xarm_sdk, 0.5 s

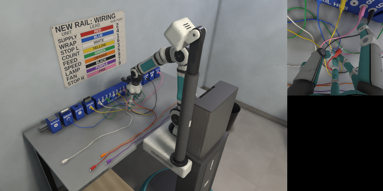R 496 -32 94, 27 -7 -96, -63 -77 -12, 9, tips 0 -13 146, 89 -29 145, 7 10 146, -7 10 145, -93 -31 144. Base. Camera -408 812 969, 57 -60 -57, -72 -69 1
arm.set_servo_cartesian([495.8, -32.2, 94.3, -172.8, -14.5, -41.1])
arm.set_gripper_position(46)
arm.move_thumb(0.0, -12.5, 146.2)
arm.move_index(89.3, -28.9, 144.8)
arm.move_middle(7.2, 10.0, 146.4)
arm.move_ring(-6.7, 10.0, 145.3)
arm.move_little(-93.5, -30.6, 143.6)
base.move(0.0, 0.0, 0.0)

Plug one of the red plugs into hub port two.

arm.set_servo_cartesian([573.7, 82.2, 81.9, -173.5, -21.1, -19.0])
arm.set_gripper_position(0)
arm.move_thumb(0.0, -3.8, 141.5)
arm.move_index(88.9, -28.9, 145.0)
arm.move_middle(2.1, 3.2, 141.7)
arm.move_ring(-2.0, 4.1, 141.4)
arm.move_little(-89.1, -29.1, 144.9)
base.move(0.1, 0.0, 0.0)
